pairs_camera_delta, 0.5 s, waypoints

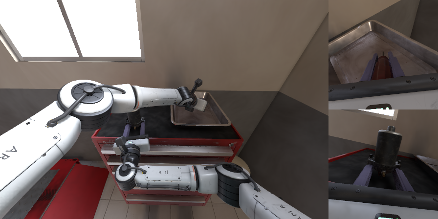R -140 61 548, -11 -54 83, 99 -10 6, 55. L 205 -18 637, 52 12 85, 77 35 -53, 32. Camera 387, 0 -83 -56

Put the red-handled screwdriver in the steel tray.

R: position x=+0 y=-1 z=-1 rotation rx=+0.1 ry=+0.0 rz=+0.0 grip=-10 | L: position x=-1 y=+6 z=+2 rotation rx=-0.1 ry=-0.1 rz=+0.0 grip=-1
